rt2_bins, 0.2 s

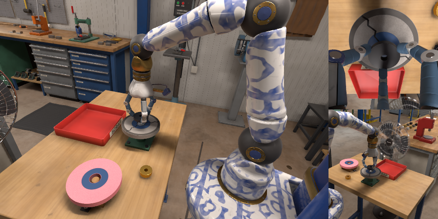R 461 -28 129, 0 0 -100, 36 93 0, 51, tips 0 -32 146, 30 17 146, -29 17 145. Base. Camera 192 469 503, 29 -80 -52, -92 -38 8

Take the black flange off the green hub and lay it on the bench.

0 129 118 148 128 128 128 190 128 128 128 128 128 128 128 128 128 128 128 128
